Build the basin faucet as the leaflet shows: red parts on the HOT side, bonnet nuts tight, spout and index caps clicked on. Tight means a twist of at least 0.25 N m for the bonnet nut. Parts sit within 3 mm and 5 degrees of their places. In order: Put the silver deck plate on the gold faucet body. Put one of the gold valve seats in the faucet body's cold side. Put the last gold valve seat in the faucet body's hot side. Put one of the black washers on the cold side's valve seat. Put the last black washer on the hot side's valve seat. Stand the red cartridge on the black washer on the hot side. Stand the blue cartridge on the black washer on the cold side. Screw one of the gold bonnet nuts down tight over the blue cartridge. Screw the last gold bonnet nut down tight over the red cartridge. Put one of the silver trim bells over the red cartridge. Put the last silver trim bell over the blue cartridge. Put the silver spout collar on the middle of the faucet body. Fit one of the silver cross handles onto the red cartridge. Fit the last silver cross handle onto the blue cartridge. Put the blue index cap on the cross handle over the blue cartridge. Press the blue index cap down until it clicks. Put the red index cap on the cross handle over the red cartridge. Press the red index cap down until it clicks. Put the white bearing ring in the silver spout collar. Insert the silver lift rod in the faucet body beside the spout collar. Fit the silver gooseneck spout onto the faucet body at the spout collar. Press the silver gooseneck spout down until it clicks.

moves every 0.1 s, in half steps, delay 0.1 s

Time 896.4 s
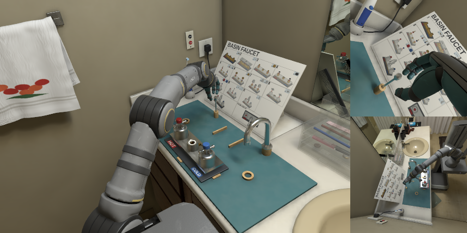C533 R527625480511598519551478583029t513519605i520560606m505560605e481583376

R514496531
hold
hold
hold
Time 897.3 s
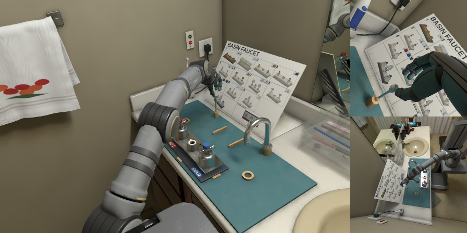C533 R529626484513597521551476583029t513519605i520560606m505560605e482587379

R498532501
R498526501
hold
hold
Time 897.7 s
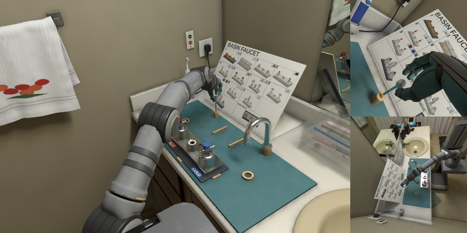C533 R529632484513597521551476583029t513519605i520560606m505560605e482588379

hold
hold
hold
Rt500505500i500494500m500495500
hold
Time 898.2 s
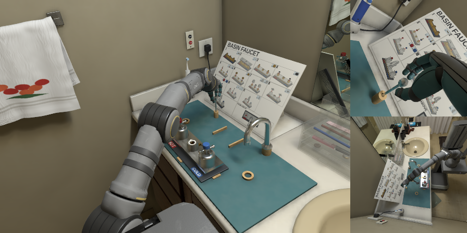C533 R529633484513597521551476583028t513519605i520559606m505559605e482588379

Rt500505500i500493500m500495500
Rt500505500i500493500m500495500
Rt500504500i500494500m500495500
Rt500505500i500493500m500495500
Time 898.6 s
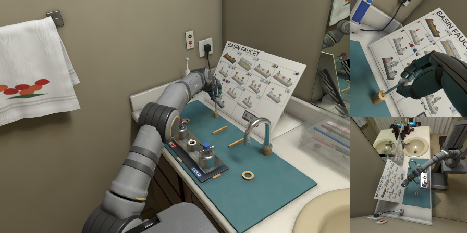C533 R529633484513597521551476583014t513525605i520551606m505553605e482588379

Rt500501500i500498500m500494500
Ri499499499m500494500
Rt501506498i499495498m500499499
Rt501511497i499493498m500499498
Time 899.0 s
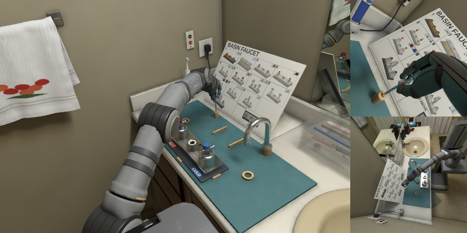C533 R529632484513597521551476583011t513524605i520549606m506548606e482588379

R500486500t501510497i499495498
R500460500t501508498i499495499
R498426496
R494394489500504500500
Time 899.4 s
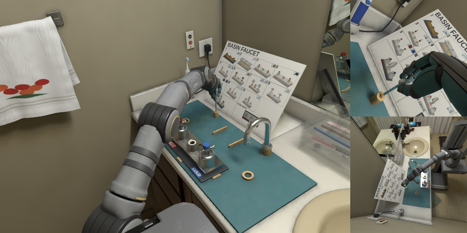C533 R529630484513597520551476583010t512527605i521548606m506550605e482588379

R487380471500508500500
R474380443500510500500t501508498m499497499
R463404413500514500500i498494498
R451436386500516500500
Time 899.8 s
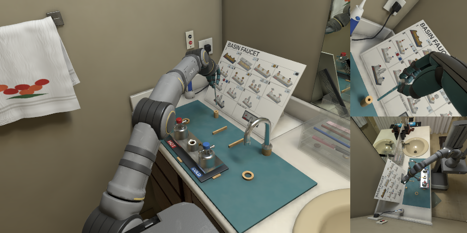C533 R526611478514597520554476580010t512526605i521548606m505549605e478578373

R446472368498518501500t502509498
R443500358498518501500t502510497m500497498
R444520356498518501500
R444530356498518501500
